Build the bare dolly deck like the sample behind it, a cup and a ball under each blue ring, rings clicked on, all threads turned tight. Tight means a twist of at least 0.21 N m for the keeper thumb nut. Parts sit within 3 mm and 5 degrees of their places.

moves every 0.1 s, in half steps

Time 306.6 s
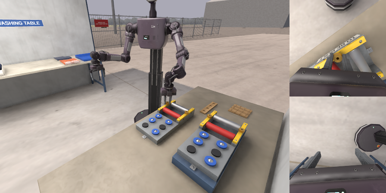C528 R389616559500600500570500572110e448582624 L544638476500600500600500506027e580559542

hold
hold
hold
hold
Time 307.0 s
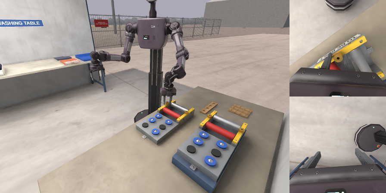C528 R389616559500600500570500572110e448582624 L544638476500600500600500506036e580559542

L503496503500488500500
L503496503500448500500
L501496503500410500500e486516514
L499496502498394499500
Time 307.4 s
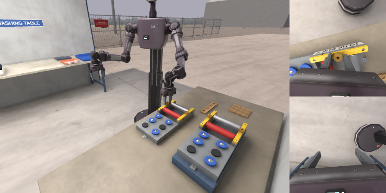C528 R389616559500600500570500572110e448582624 L544638475500600500586500551036e579561543

L500498504500392500500
L500498504500392500500
L501498503500390500500
L499498502500390500500
